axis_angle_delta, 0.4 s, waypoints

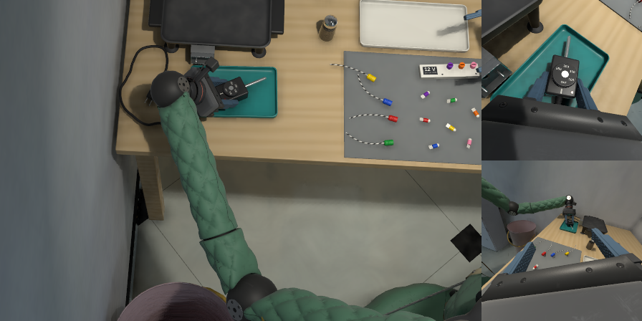R 556 -325 222, 41 90 -13, 87 -33 37, 110. L 860 139 20, -15 -69 -71, -98 21 0, 50. Camera 253 683 1805, 24 -24 -94, -61 -79 5

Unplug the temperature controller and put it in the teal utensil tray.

right position: 0.0 0.0 0.0; rotation: -0.68 -0.73 -0.11 0.1
left position: 0.0 0.0 0.0; rotation: -0.39 0.82 -0.41 0.1; gripper: 7.6
